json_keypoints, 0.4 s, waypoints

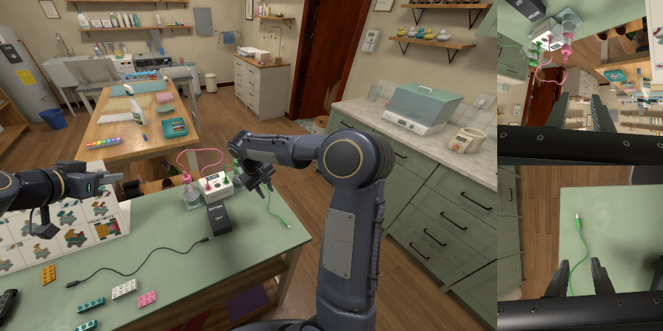R 492 -239 172, -7 -36 -93, -25 91 -34, 30. L 516 193 351, 71 -42 -56, 51 86 0, 31. Base. Camera 53 -26 692, 73 -24 -64, -32 -95 0
{"right": {"points": [500.2, -195.5, 283.6, 498.2, -261.8, 180.5, 485.9, -216.2, 163.6]}, "left": {"points": [430.4, 243.9, 418.1, 528.9, 214.6, 351.2, 503.0, 171.2, 351.2]}, "base": [0.0, 0.0, 0.000]}

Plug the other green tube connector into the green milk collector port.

{"right": {"points": [498.3, -242.7, 220.0, 456.7, -308.3, 125.2, 432.7, -264.7, 118.9]}, "left": {"points": [431.1, 243.4, 419.3, 529.4, 214.8, 351.8, 503.7, 171.2, 351.8]}, "base": [0.2, -0.2, 0.000]}
